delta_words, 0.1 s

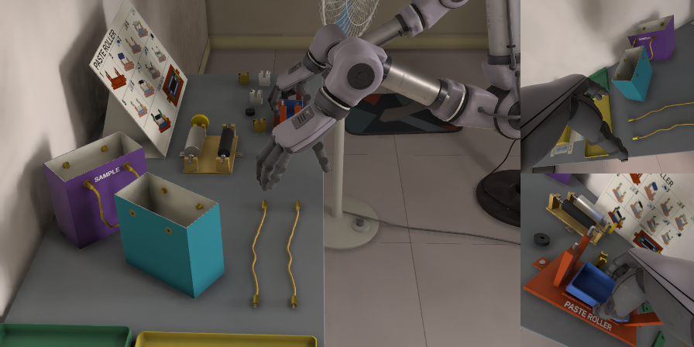R 49 999 1720, -1 100 0, -100 -1 8, 52, tips 16 12 125, 23 79 125, 5 79 125, -12 43 56, -28 41 51. L 36 754 1088, 0 100 0, 98 0 20, 96, tips 15 12 123, 26 -105 124, 5 -106 125, -16 -106 122, -40 -102 103. Base. Camera 1041, -2 57 82, 100 3 0

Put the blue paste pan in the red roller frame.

R right 1 up 5 near 1 tipaway 0 close 15t501516498i499494500m500494499r500500500l500500500 L right 0
